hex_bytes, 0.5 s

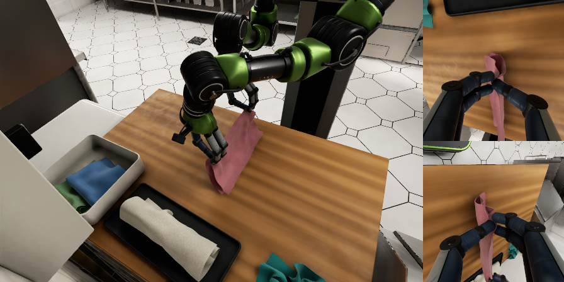R 78 498 610, 44 77 -47, 73 -61 -31, 0, tips 0 -5 141, 12 6 144, -12 6 144. L -32 497 419, 24 95 -20, -72 31 61, 0, tips 0 6 141, 12 -7 144, -12 -7 144. Base. Camera 600, -5 72 69, 100 7 0

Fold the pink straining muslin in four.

86A5E3839A648D37C8FFF80080080080080080080080080081F9EF8F86D383F7E9FFF800800800800800800800800800800800800
